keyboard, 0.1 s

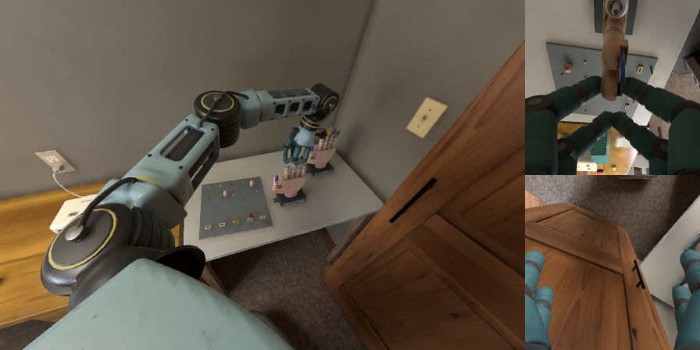R 363 47 66, 0 100 0, -78 0 63, 112, tips 19 -66 131, 19 66 131, -19 66 131, -19 -66 131. L 100 414 481, -31 95 -8, 32 3 -95, 12, tips 18 14 129, 19 -15 130, -19 -4 131, -19 6 130. Base. Head 39 46. Camera 652, 0 72 70, 100 0 0

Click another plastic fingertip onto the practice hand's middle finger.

L> f1 thumb 0 1 0 index 0 -3 0 middle 0 -3 0 ring 0 1 0
